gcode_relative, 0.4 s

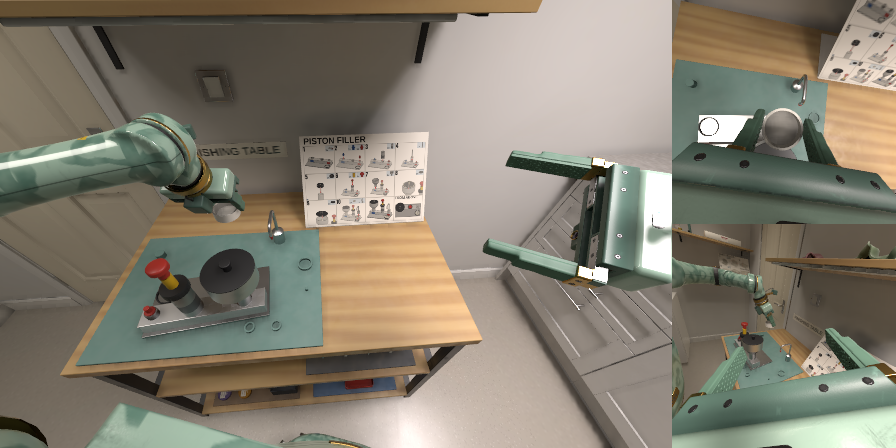R 377 -134 445, 30 95 -7, 89 -25 39, 110. L 468 324 283, 48 10 -87, 19 -98 0, 53. Base. Camera 129 16 626, 69 14 -71, 20 -98 0

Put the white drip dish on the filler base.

T2 G91 G1 X-54.5 Y75.7 Z-0.1 A-0.2 B0.0 C-4.8 S42.8
